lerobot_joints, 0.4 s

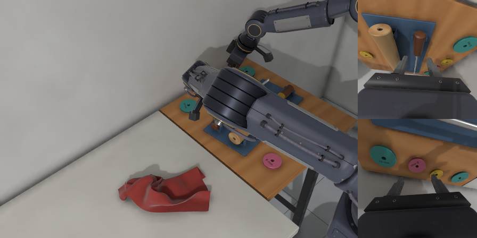R joints -8 76 10 43 -32 45 0, 734 -22 65, 37 17 -91, -42 91 0, 74. L joints 20 57 26 76 -16 47 -76, 592 134 77, 8 -49 -87, 98 17 -1, 52. Torso joints 541. Base. Camera -13 706 869, 59 -39 -71, -61 -79 -7
{"right_j1.pos": -8.5, "right_j2.pos": 76.3, "right_j3.pos": 10.2, "right_j4.pos": 42.6, "right_j5.pos": -32.0, "right_j6.pos": 44.7, "right_j7.pos": 0.1, "right_grip.pos": 67, "left_j1.pos": 20.1, "left_j2.pos": 57.3, "left_j3.pos": 26.1, "left_j4.pos": 75.6, "left_j5.pos": -16.2, "left_j6.pos": 47.4, "left_j7.pos": -76.0, "left_grip.pos": 47, "t1.pos": 540.8, "forward.pos": 0.0, "left.pos": 0.0, "turn_left.pos": 0.0}

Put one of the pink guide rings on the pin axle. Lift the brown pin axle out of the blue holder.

{"right_j1.pos": -8.5, "right_j2.pos": 76.4, "right_j3.pos": 10.2, "right_j4.pos": 42.5, "right_j5.pos": -31.9, "right_j6.pos": 44.8, "right_j7.pos": 0.0, "right_grip.pos": 67, "left_j1.pos": 20.0, "left_j2.pos": 57.6, "left_j3.pos": 26.3, "left_j4.pos": 75.6, "left_j5.pos": -16.5, "left_j6.pos": 47.1, "left_j7.pos": -76.6, "left_grip.pos": 47, "t1.pos": 540.8, "forward.pos": 0.2, "left.pos": 0.3, "turn_left.pos": 0.0}
